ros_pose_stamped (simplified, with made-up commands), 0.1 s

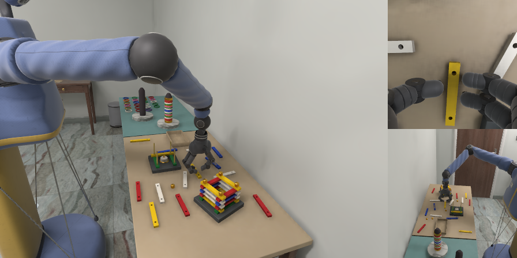R 763 -357 29, 0 0 -100, -100 3 0, 24, tips 0 -24 159, 15 22 160, -15 22 160. Base. Camera 355 -1170 644, 38 84 -40, 92 -39 5
pose: {position: {x: 0.7633, y: -0.3570, z: 0.0290}, orientation: {x: 0.698, y: -0.716, z: -0.003, w: 0.000}}
gripper: {position: 0.0235}
thumb: {thumb_x: 0.0000, thumb_y: -0.0238, thumb_z: 0.1587}
index: {index_x: 0.0152, index_y: 0.0223, index_z: 0.1599}
middle: {middle_x: -0.0152, middle_y: 0.0222, middle_z: 0.1598}
base: {forward: 0.0000, left: 0.0000, turn_left: 0.000}

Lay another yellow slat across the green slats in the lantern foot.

pose: {position: {x: 0.7648, y: -0.3565, z: 0.0100}, orientation: {x: 0.699, y: -0.715, z: -0.002, w: -0.001}}
gripper: {position: 0.0234}
thumb: {thumb_x: 0.0000, thumb_y: -0.0234, thumb_z: 0.1595}
index: {index_x: 0.0152, index_y: 0.0222, index_z: 0.1601}
middle: {middle_x: -0.0152, middle_y: 0.0219, middle_z: 0.1602}
base: {forward: 0.0001, left: 0.0002, turn_left: 0.000}
